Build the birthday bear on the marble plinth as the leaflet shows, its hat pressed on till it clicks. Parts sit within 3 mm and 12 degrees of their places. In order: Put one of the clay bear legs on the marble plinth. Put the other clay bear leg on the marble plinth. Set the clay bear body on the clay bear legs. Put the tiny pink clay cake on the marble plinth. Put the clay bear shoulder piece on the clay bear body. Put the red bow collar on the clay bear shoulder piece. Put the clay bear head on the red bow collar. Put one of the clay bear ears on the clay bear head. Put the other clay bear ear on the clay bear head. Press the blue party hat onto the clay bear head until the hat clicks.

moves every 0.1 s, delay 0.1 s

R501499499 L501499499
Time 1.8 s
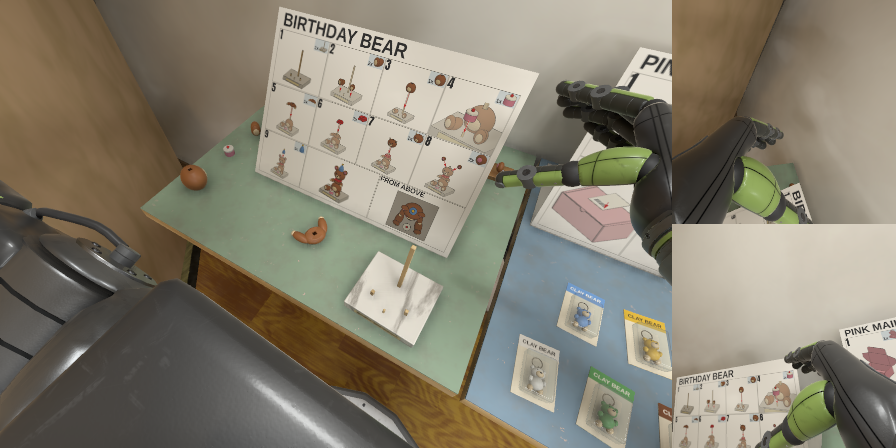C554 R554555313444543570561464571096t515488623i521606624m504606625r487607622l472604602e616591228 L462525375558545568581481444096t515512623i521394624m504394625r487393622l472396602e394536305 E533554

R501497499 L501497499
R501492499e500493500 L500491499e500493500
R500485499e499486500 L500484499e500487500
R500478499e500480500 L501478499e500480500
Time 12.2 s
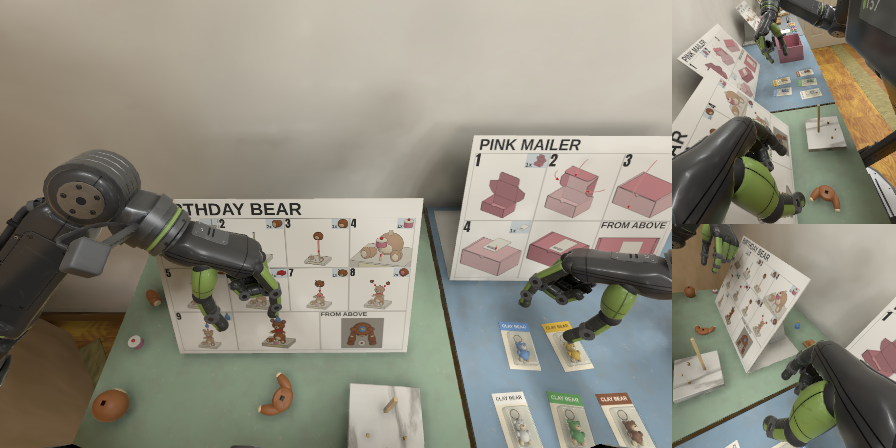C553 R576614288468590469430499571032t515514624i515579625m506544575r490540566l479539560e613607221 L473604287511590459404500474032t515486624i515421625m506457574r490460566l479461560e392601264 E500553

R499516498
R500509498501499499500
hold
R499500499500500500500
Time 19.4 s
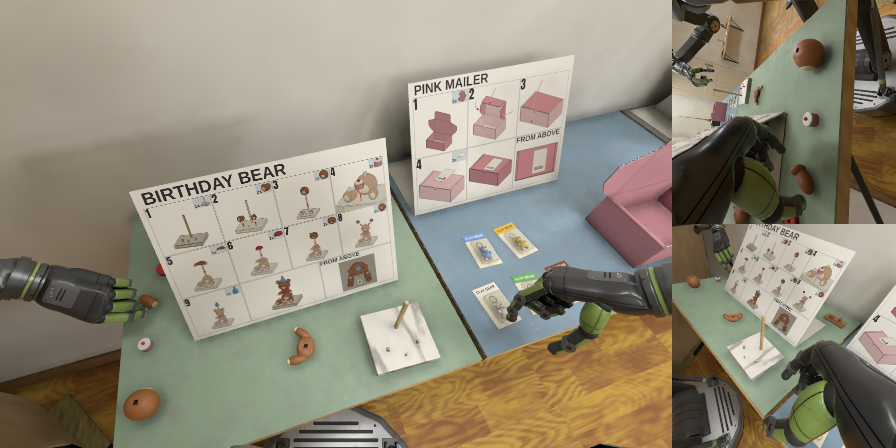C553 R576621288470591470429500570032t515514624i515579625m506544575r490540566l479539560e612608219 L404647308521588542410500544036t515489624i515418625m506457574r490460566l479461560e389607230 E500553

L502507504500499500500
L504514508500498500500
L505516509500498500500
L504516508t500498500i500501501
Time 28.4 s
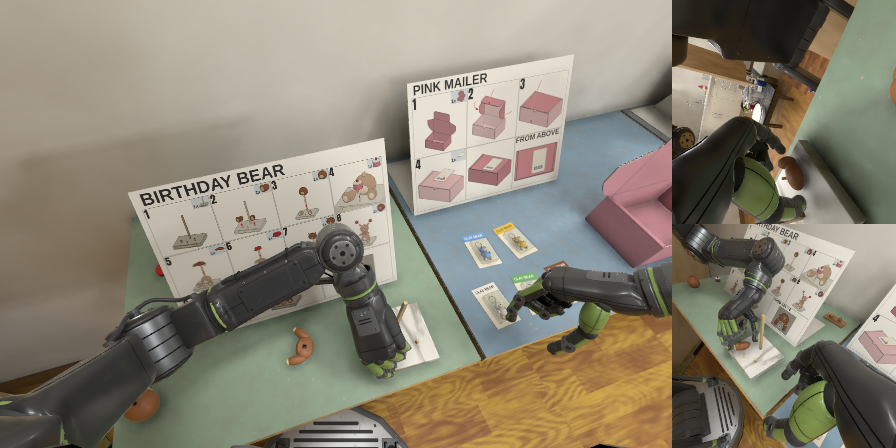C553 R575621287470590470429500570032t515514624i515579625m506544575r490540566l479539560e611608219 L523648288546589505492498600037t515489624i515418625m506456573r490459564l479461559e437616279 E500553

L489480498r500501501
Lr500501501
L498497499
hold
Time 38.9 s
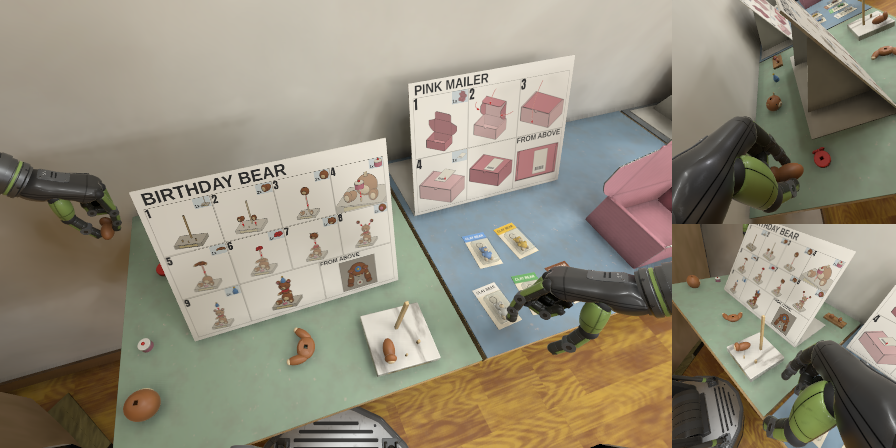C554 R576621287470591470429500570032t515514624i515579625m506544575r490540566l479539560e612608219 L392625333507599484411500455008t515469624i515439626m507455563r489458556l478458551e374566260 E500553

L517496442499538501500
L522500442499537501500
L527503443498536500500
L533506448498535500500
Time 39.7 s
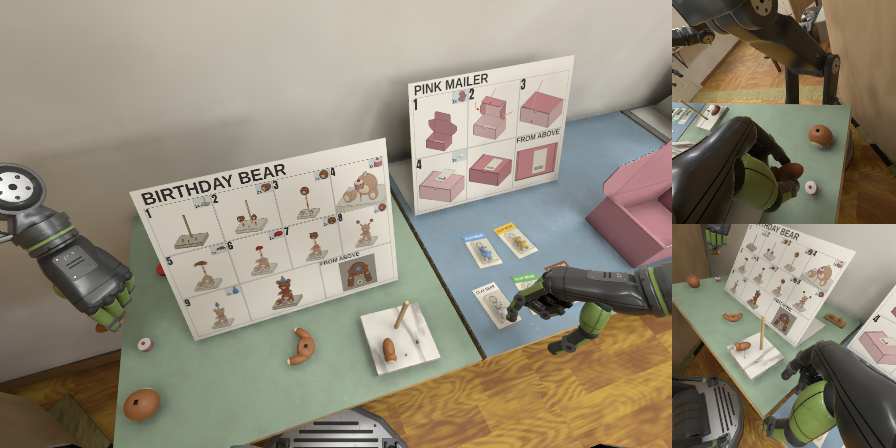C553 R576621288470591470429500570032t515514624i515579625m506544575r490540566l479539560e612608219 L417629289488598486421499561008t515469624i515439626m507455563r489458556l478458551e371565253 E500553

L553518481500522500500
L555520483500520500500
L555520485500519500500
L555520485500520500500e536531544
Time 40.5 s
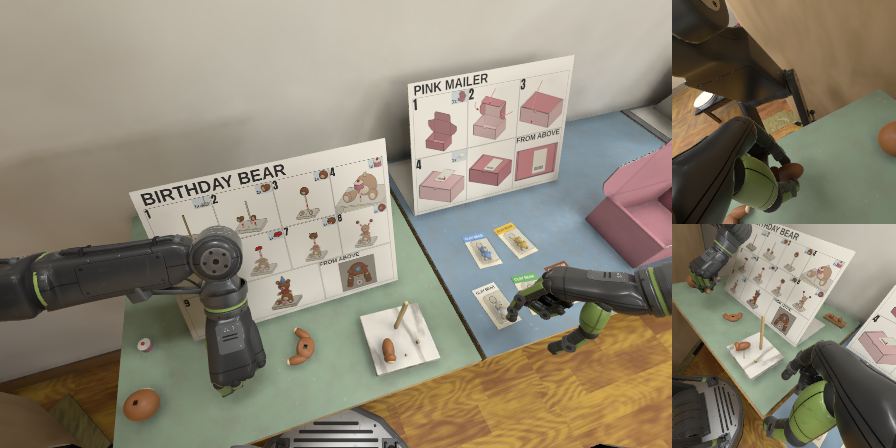C553 R575621287470591470429500570032t515514624i515579625m506544575r490540566l479539560e611608219 L463646275481598496472499596008t515469624i515438626m507455563r489458556l478458551e401591286 E500553

L532515490500512499500
L519513494500507499500
L508510497501503499500
L502507498
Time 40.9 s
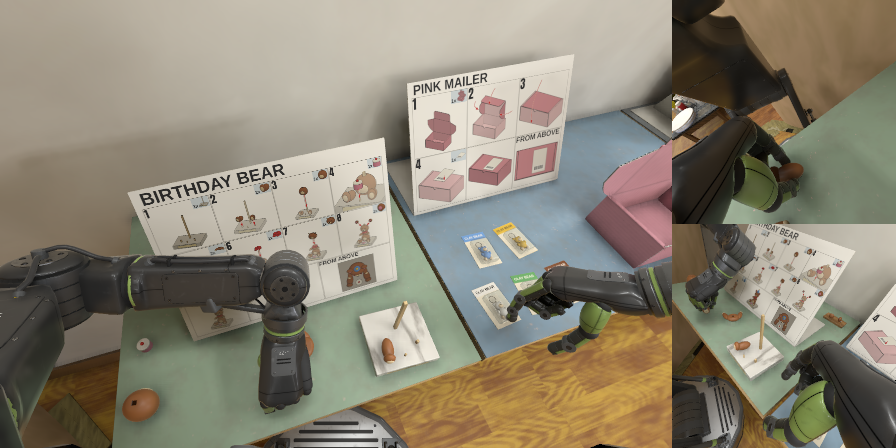C553 R575621287470590470429500570032t515514624i515579625m506544575r490540566l479539560e611608219 L476653272480598499488499599008t515469624i515438626m507455563r489458556l478458551e413597290 E500553

hold
hold
hold
hold
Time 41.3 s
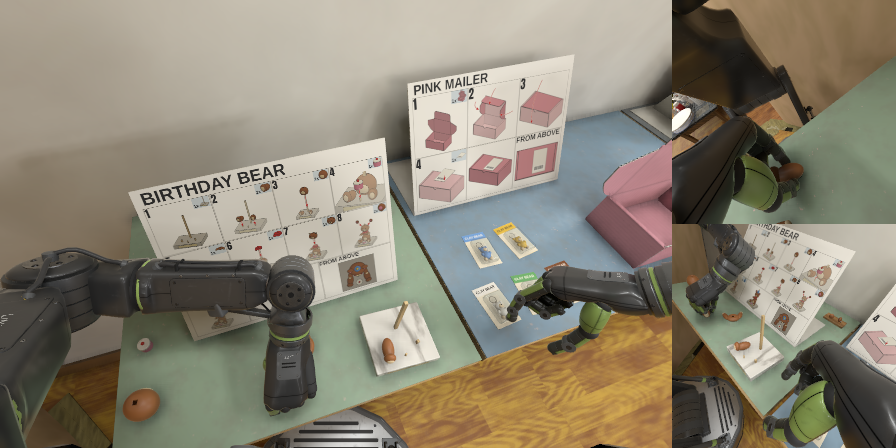C553 R575621287470591470429500570032t515514624i515579625m506544575r490540566l479539560e611608219 L476654272481598499488498599008t515469624i515438626m507455563r489458556l478458551e413597290 E500553

hold
L498499500
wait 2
L499500500
hold
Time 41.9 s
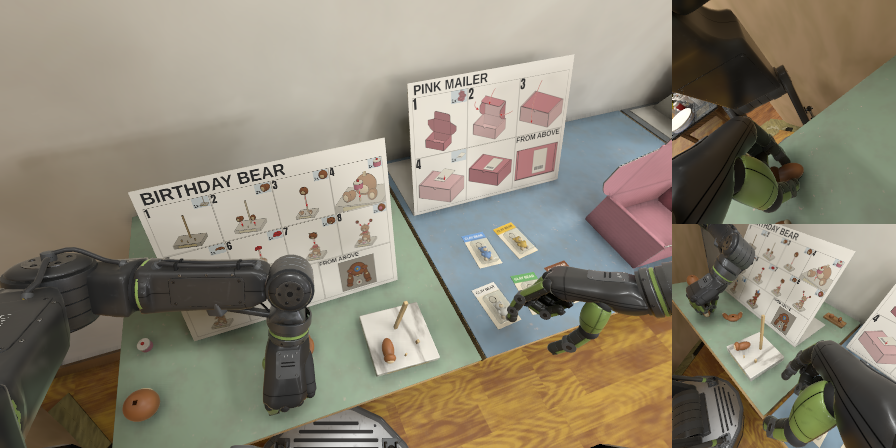C553 R575621287470590470429500570032t515514624i515579625m506544575r490540566l479539560e611608219 L476654272481598499488498599008t515469624i515438626m507455563r489458556l478458551e413597289 E500553

hold
L499501499
L498503499
L498504499
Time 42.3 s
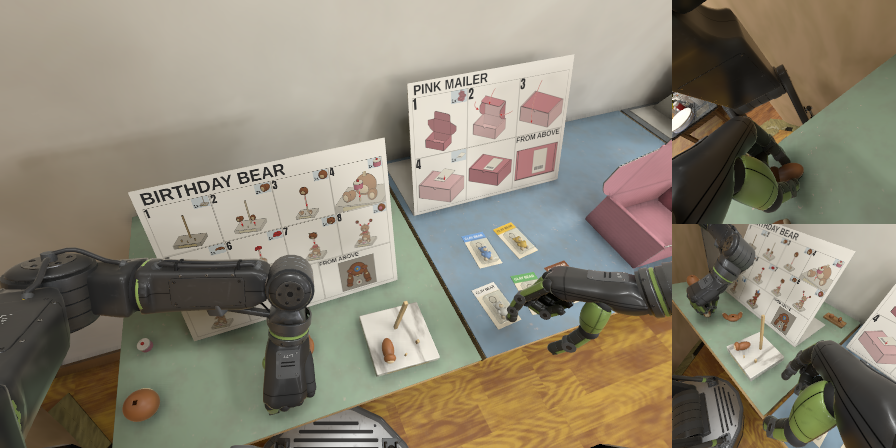C553 R575621287470590470429500570032t515514624i515579625m506544575r490540566l479539560e611608219 L476655273481598499488498599008t515469624i515438626m507455563r489458556l478458551e413597289 E500553

L499504499
hold
L499499499
hold
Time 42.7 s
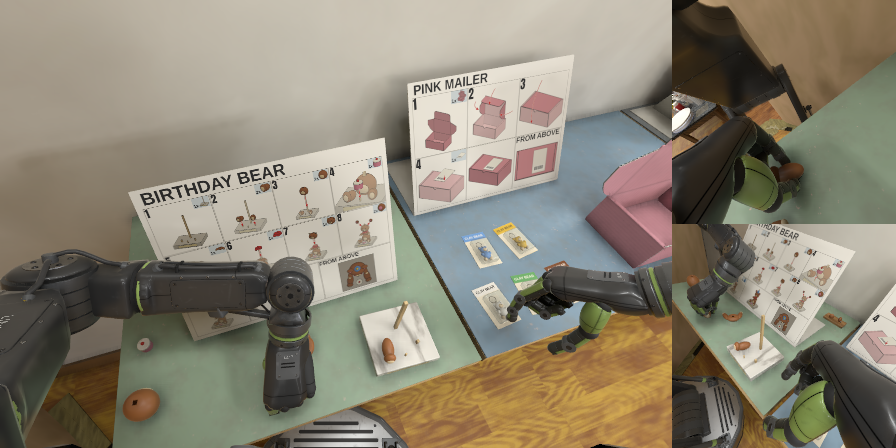C553 R575621287470590470429500570032t515514624i515579625m506544575r490540566l479539560e611608219 L476656272481598499488498599008t515470624i515439626m507455563r489458556l478458551e413597289 E500553

hold
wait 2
Lt501485496i503516495r500499500
Rt500505500i500495500 Lt501490498i502511497
Lt500498499i500503499r500500499
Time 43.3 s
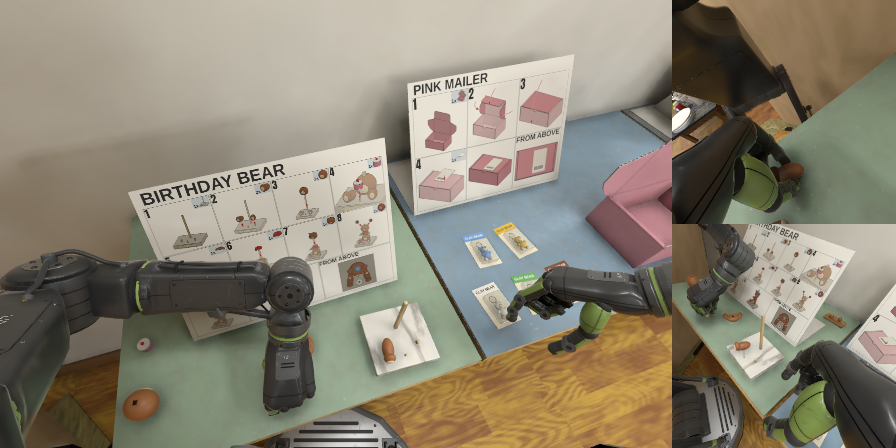C553 R575621287470590470429500570032t515515624i515579625m506544575r490540566l479539560e611608219 L476656272481598499488498599008t515470624i516439626m507455563r490457556l478458551e413597289 E500553

Rt500505500 Lt500501500i499498500r500501500
Rt500504500i500496500 Lt500503500i499496500
Rt500505499i500494499m500500499r500500499 Lt500506500i499492500m500500501r500500501l500500501
Rt499500500i499500500m500499500 Lt500507500i500492500m500501505r500500503l501502503
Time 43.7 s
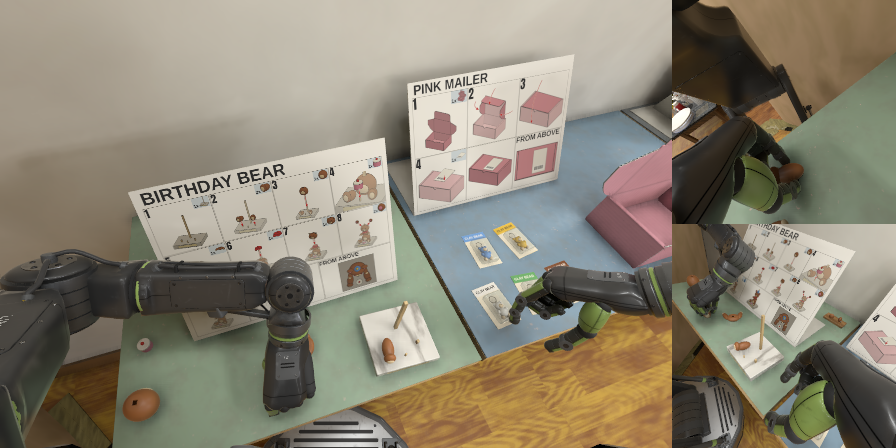C553 R575621287470590470429500570024t515520624i516574625m506544575r490540566l479539560e611608219 L476656272481598499488498599011t515472625i515436626m507455563r490458556l478458551e413597289 E500553

Rt500508499i500493499m500500499l500500499 Lt500503500i500496500m500501504r500501503l501503504
Rt500499500i500501500m500500501l499500500 Lm500501507r500502506l500501504
R494499500501497499500t500499500 Lm500500506r500500504l500500502
R480500503503488497500m500500501r500500501l500500501 Lt500499500m500500502r500500504l500500502
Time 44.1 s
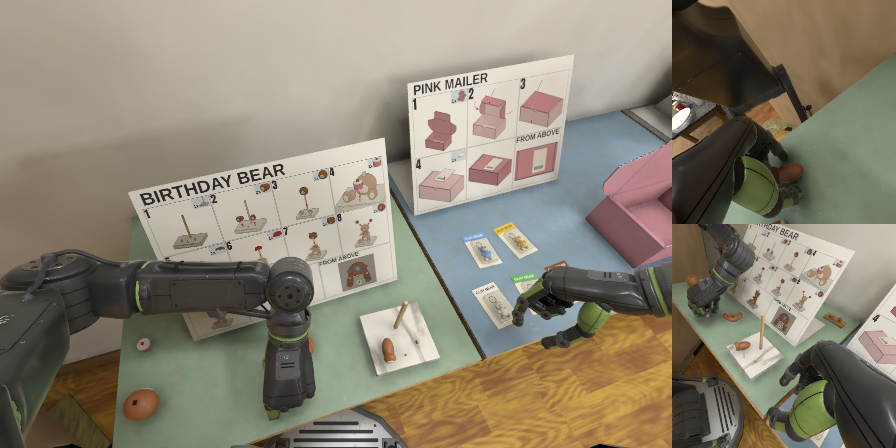C553 R575621287470590470429500570016t515525624i515568625m506543574r490540566l479539559e611608219 L476656272481598499488498599019t515477625i515430626m507456568r490459560l478460555e413597289 E500553

R465501505506478496500 L500497500m499500502r500500502
R450501505509469495500 L501489500m499500502r500500502l500500502
R441502503511463495500e497505555 L501479500500498500500t500507500i500493500r500500502l501500502
R440504501512461496500e484512558 L500468500500493501500m500500502
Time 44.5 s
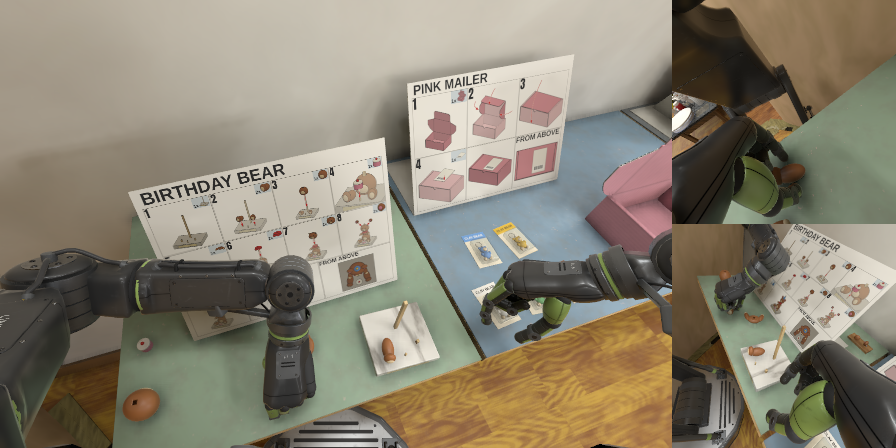C553 R562622289484594470411500546020t515522624i516572625m506543575r490540566l479539560e614608231 L476654272481598499488498599018t515476625i515430626m506457572r490459564l478460557e413597290 E500553

R439505499513461498500e476512558 L497460501500486502500r500501501
R441506495514462500500e475507552 L490456501499474504500l500500501
R442508492514461501500e474503550 L484456502498465505500
R443510490513461503500e467505545 L480457506497461505500
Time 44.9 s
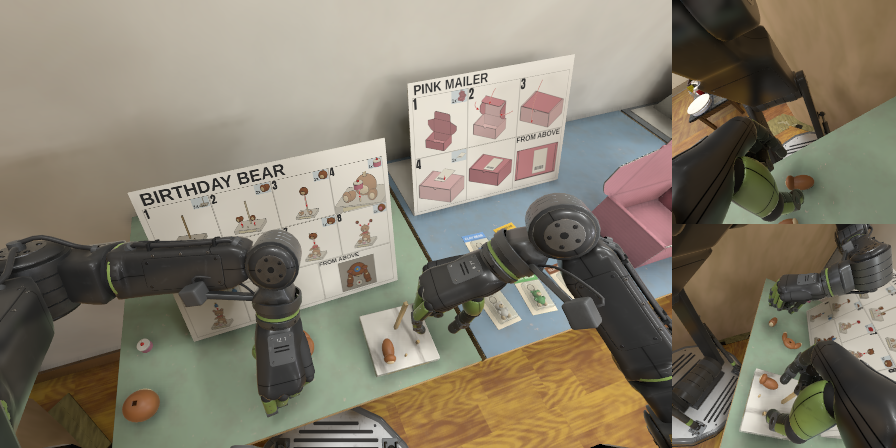C554 R539625289502599483400501490020t515522624i516572625m506543575r490540566l479539560e605612255 L475638272479598495466498594028t515483625i515423626m506457574r490460566l479460559e406591289 E500553

R444511488512461506500e462506539 L478459512496460504500
R446513486511461508500e463503534 L476462520495460504500
R449515485510461508500 L474465526495460504500
R451517483508461509500 L472468533494460503500
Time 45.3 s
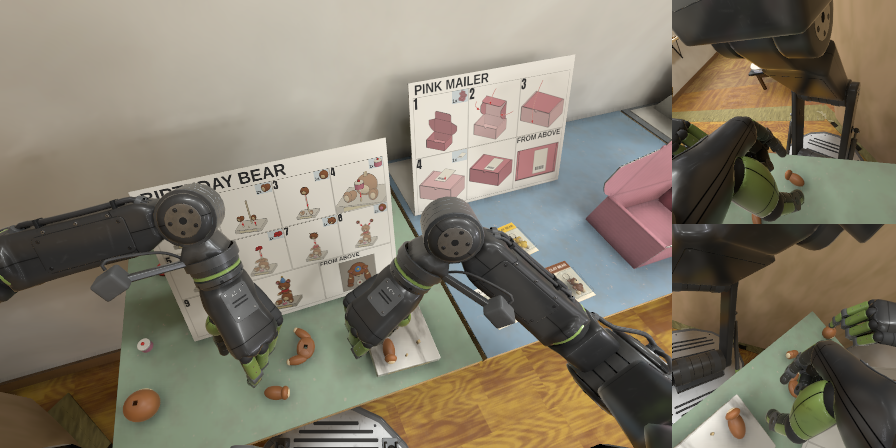C554 R513632285499600503427501432020t515522624i516572625m506543575r490540566l479539560e586614275 L465619279483595475416499554028t515483625i515423626m506457574r490460566l478460559e385576275 E500553

R451518480507461511500 L470471537494460502500
R453519479505462512500 L470474539495462501500
R458518480504465511500e463495519 L473477537495466500500
R468515484502472509500e474488521 L479482530496474500500
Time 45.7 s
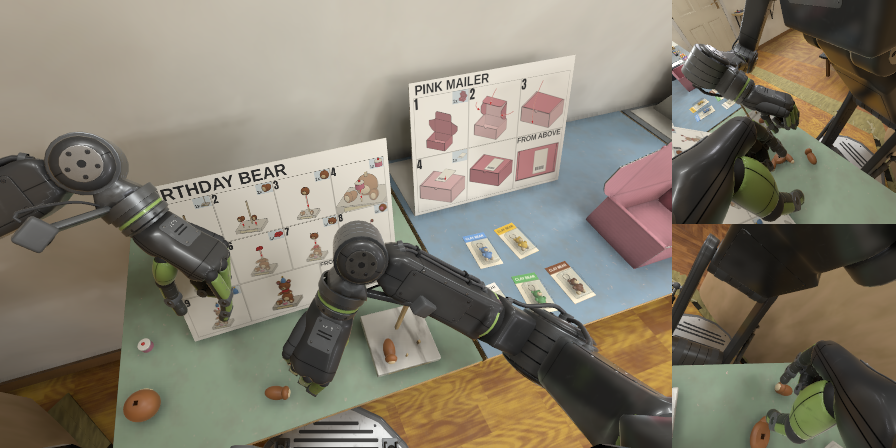C554 R494639278482598506469501405020t515522624i516572625m506543575r490540566l479539560e572616280 L454608292497593463400499506028t515483625i515423626m506457574r490460566l478460559e377568264 E500553

R479511489501481507500e482489516 L486488521497482500500
R488507492500488505500e487494508 L492492513499488500500
R493503495500493503500 L496495507500493500500
R497500497 L498497502
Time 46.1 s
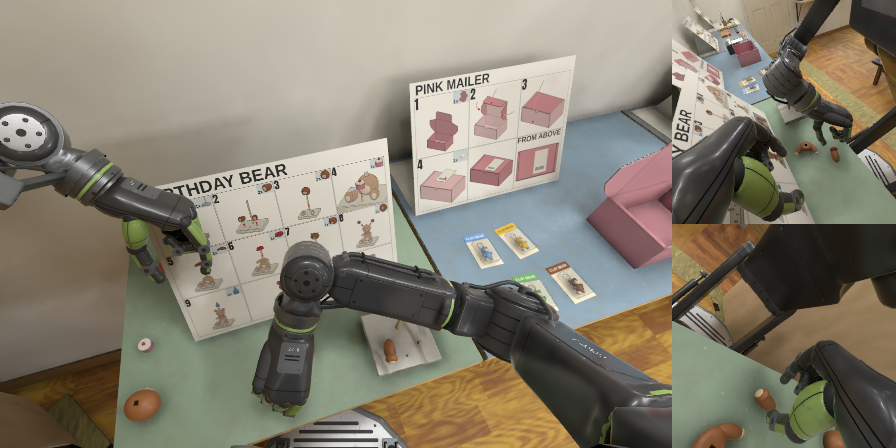C554 R482645272471596500502501400020t515522624i516572625m506543575r490540566l479539560e562612286 L447602302511591460403500474028t515483625i515423626m506457574r490460566l478460559e374564258 E500553

hold
hold
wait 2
L502499499
R503500499 L503499498
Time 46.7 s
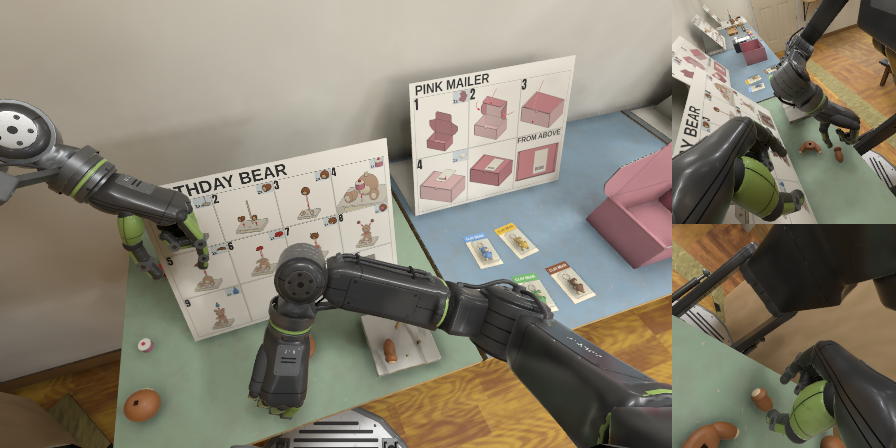C554 R481645272470595500503501400020t515522624i516572625m506543575r490540566l479539560e562612286 L447602303511591460404500473028t515483625i515423626m506457574r490460566l478460559e374564258 E500553

L503499498
hold
hold
hold
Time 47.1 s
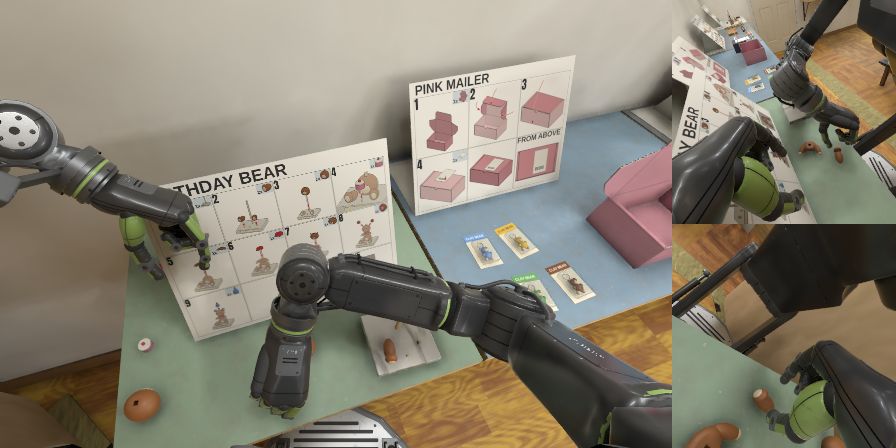C554 R482645272470595500503501400020t515522624i516572625m506543575r490540566l479539560e562612286 L447602303511591460404500473028t515483625i515423626m506457574r490460566l478460559e374564258 E500553

R498507499
R496516499500499500500
R494519499
R494517499t500502500i499498500
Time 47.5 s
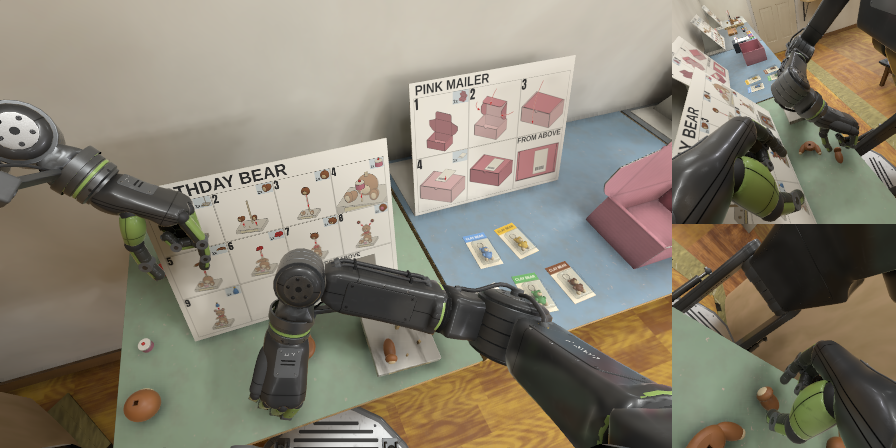C554 R480651272470596499504501400020t515522624i516572625m506543575r490540566l479539560e561613285 L447602303511591460404500473028t515483625i515423626m506457574r490460566l478460559e374564258 E500553

R496514498t500504500i500498500m500500499r500500499l500500499
R497511499t500502500
R499506499t500504500i500497500
Rt500499500i500499500
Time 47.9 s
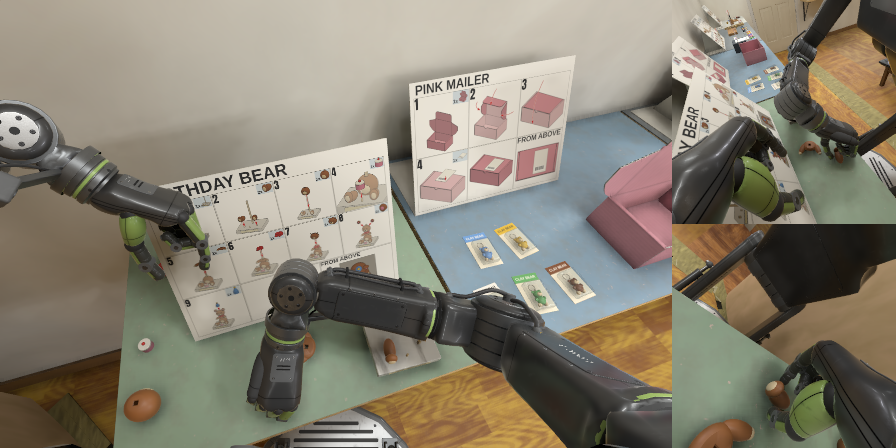C554 R478656272471596499504501400017t515525624i515570625m506543574r490540566l478539559e559614284 L447602303511591460404500473028t515483625i515423626m506457574r490460566l478460559e374564258 E500553

R501500499t500504500i500497500
Rt501508498i501492498m500500497r500500497l501500497
Rt501513497i501488497
Rt501511497i501489497m500500497r500500497
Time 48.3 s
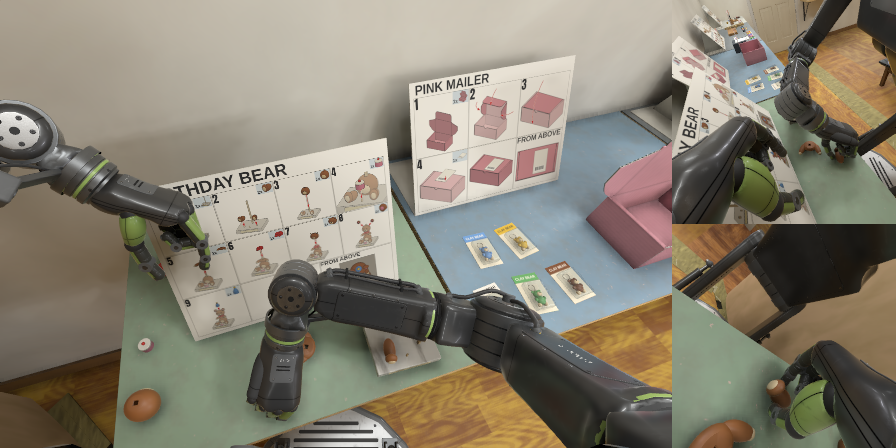C554 R478656272470596499504501400009t516531623i516565624m506543572r490540564l479539558e559614284 L447602303511591460404500473028t515483625i515423626m506457574r490460566l478460559e374564258 E500553

Rt500505499i500495499m500500497r500500497l501500498
R501498499m500500497l501500498
R501491499t500506499m500500497r500500497l500500498
R501483499i501494499m500500497r500500497l500500498
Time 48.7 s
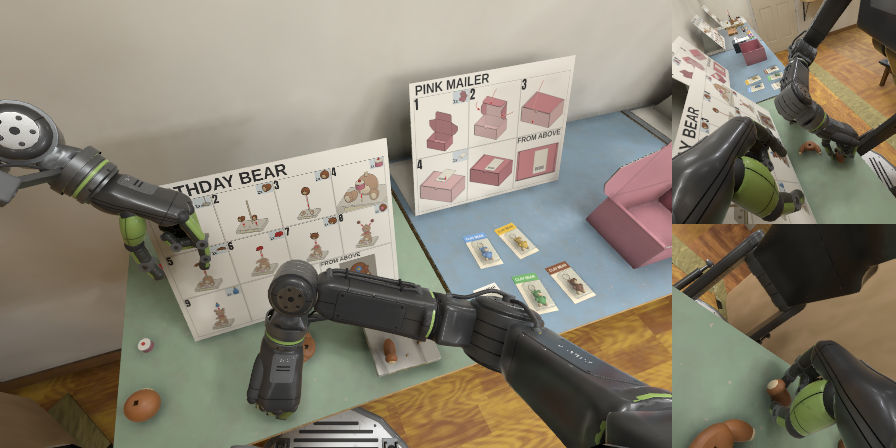C554 R478655272470596499504501400007t515531623i515564624m506543568r491540560l479539555e559614284 L447602303511591460404500473028t515483625i515423626m506457574r490460566l478460559e374564258 E500553

R501481499t500503500i500497500m500500497l500501498
R500482499m500501498r499501499
R500488499t500504499i500496499
Ri501495499r499502500l500501500
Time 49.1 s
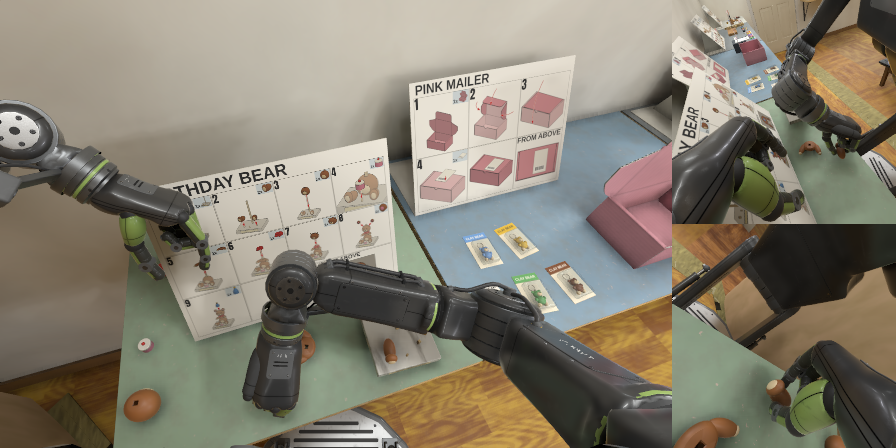C554 R478648272470595500504501400008t515531624i515564625m507544565r490540558l479540553e559613286 L447602303511591460404500473028t515483625i515423626m506457574r490460566l478460559e374564258 E500553

hold
hold
R502484499t501505499
R503467499500501500500
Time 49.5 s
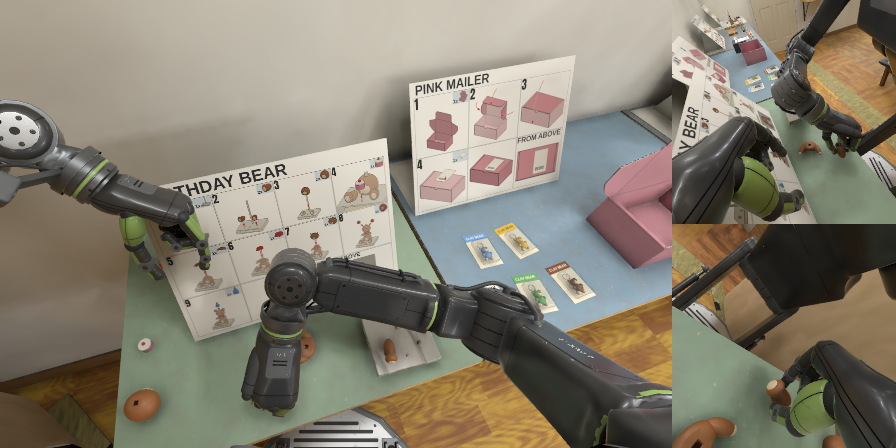C554 R478647271471596499504501400008t515531624i516564625m506544565r490542558l478541553e559612286 L447602303511591460404500473028t515483625i515423626m506457574r490460566l478460559e374564258 E500553

R507454501500504500500e503485516
R515449504500508500500e514478521
R531457509500514500500e535482513
R546471512499521501500t500507498i501493498r500501499l500500499
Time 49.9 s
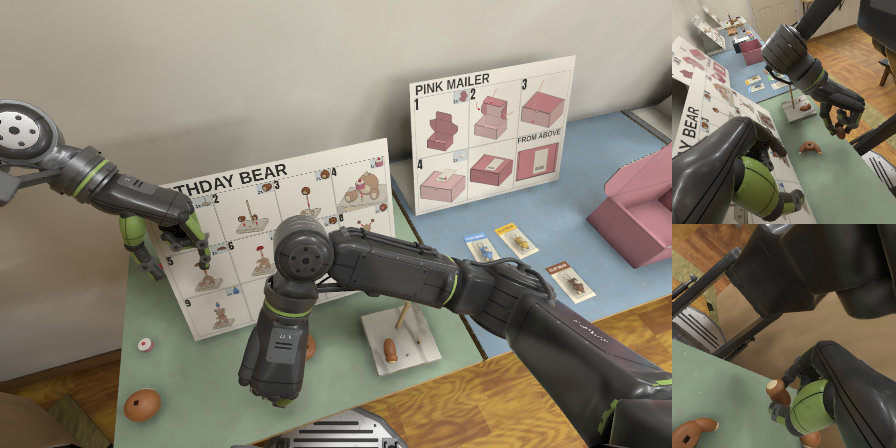C554 R485626274470595504492501400008t515532624i516564625m506544565r490542558l478541553e566605293 L447602303511591460404500473028t515483625i515423626m506457574r490460566l478460559e374564258 E500553

R555485514499526501500t500508498i501492498m500500499r500501498
R557495515500527500500t501510497i501490497
R557499516500527500500t501511497i501489497m500501499l500501499e568495463
R557500517499527500500t502512497i502488497m500501499r500501499e565492455 L500499499
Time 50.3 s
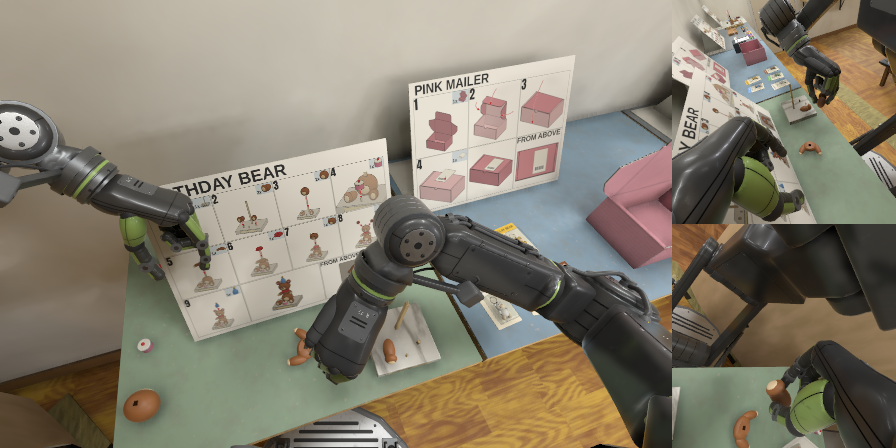C554 R508622281473595515454501411007t515532624i515563625m507545564r490542557l478541552e595603282 L447602303511591460404500473028t515483625i515423626m506457574r490460566l478460559e373564258 E500553

R557501516499527500500
R556502516500527500500t501513496
R554510516500526500500i502488496
R548521514499524499500
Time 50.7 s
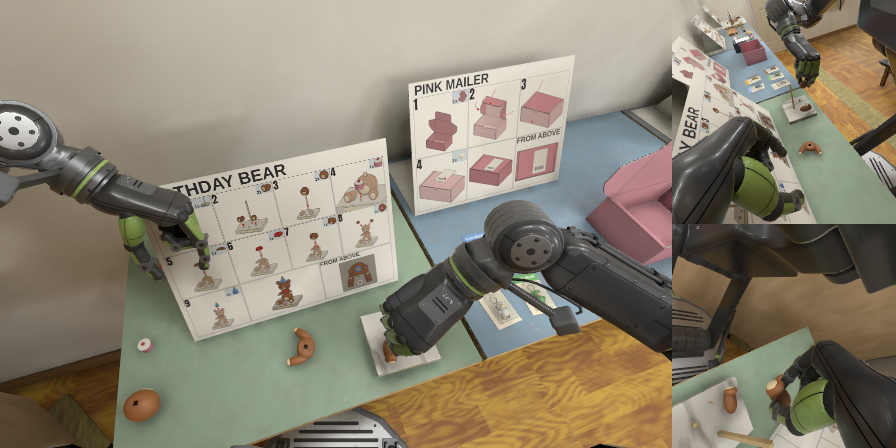C554 R530623288480595523426500433007t515532624i516563625m507545563r490543556l478542551e615596266 L447602303511591460404500473028t515483625i515423626m506457574r490460566l478460559e373564258 E500553

R532535509499516498500t501510497i501489497
R516545504499508498500t502509498i501491498
R505541501499503499500t502510497i501490497
R501529500499501499500t502512496i502488496
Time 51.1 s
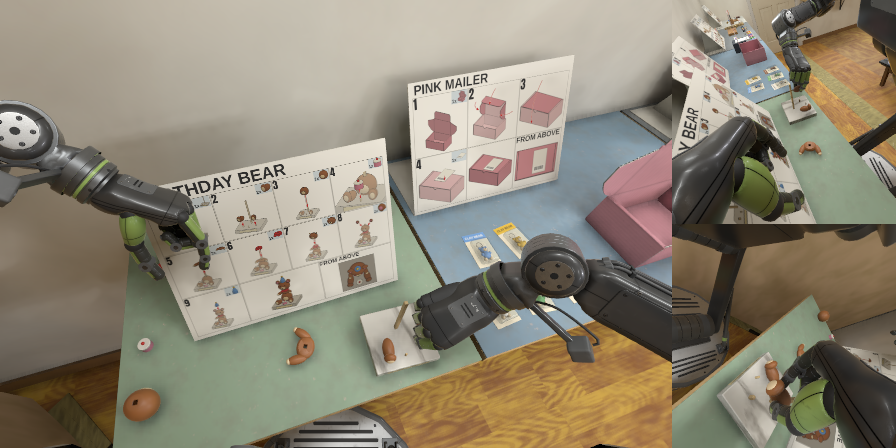C553 R541639292486596524414501449007t515532624i516564625m507545563r490543556l478542551e625589251 L447602303511591460404500473028t515483625i515423626m506457574r490460566l478460559e373564259 E500553

R500518499i501487496
R500511498t501508498i501492498
R500505498t500505499i500496499
Rm500499501r500499501l501499501
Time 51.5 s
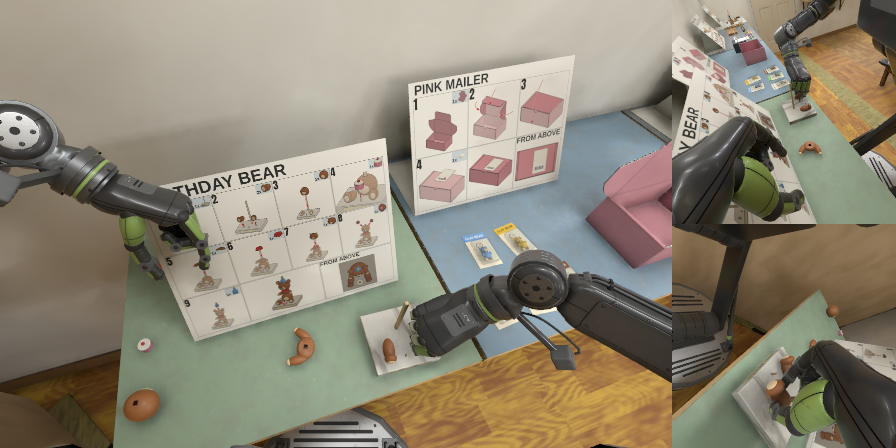C554 R542646292487596524414501449007t515532624i515563625m507545563r490543556l478542551e624593249 L447602303511591460404500473028t515483625i515423626m506457574r490460566l478460559e373564258 E500553

hold
Rt501505499m500499502
hold
hold
R500499499t501506499i501494499r500500501l500500501
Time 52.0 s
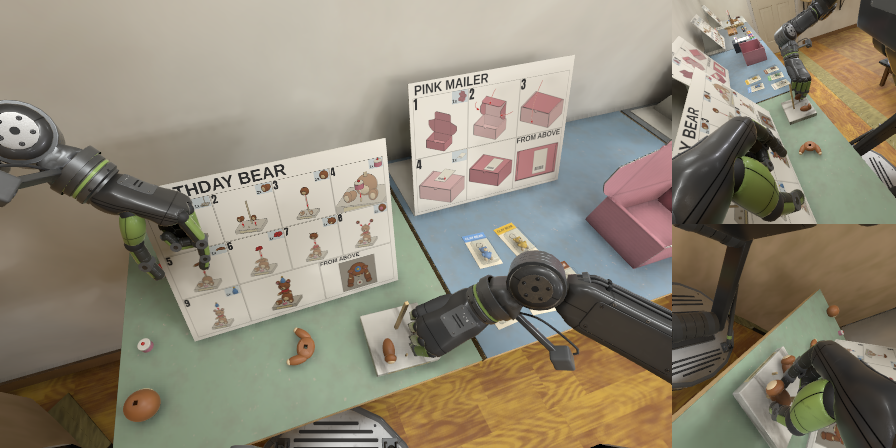C554 R542647292487596524414501449007t515532624i515564625m507544565r490542557l478541552e624593249 L447602303511591460404500473028t515483625i515423626m506457574r490460566l478460559e373564258 E500553

hold
R499499499
hold
hold
hold
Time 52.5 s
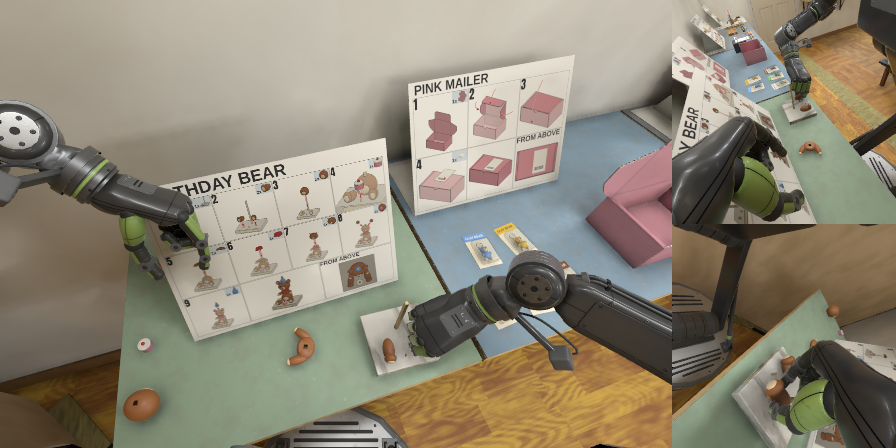C554 R541647292487596524414501449007t516532624i515564626m507544565r490542558l478541553e624593249 L447602303511591460404500473028t515483625i515423626m506457574r490460566l478460559e373564259 E500553

R501499499500500501500
R501500499
R501501500500500501500
R500503500
R500504499
